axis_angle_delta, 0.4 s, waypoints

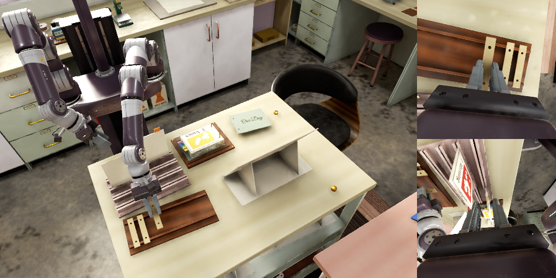R 399 -92 212, 1 46 -89, -100 -6 -5, 28. L 665 -14 65, 49 0 -87, -2 -100 -1, 19. Base. Camera 1259 -17 1011, -64 25 -73, 41 91 -6

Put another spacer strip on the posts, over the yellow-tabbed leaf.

right position: -0.2 10.2 1.2; rotation: -0.74 -0.67 0.05 0.5
left position: -8.9 13.6 3.1; rotation: 0.49 0.41 0.77 1.8; gripper: 0.0
base: 0.0 0.0 0.0
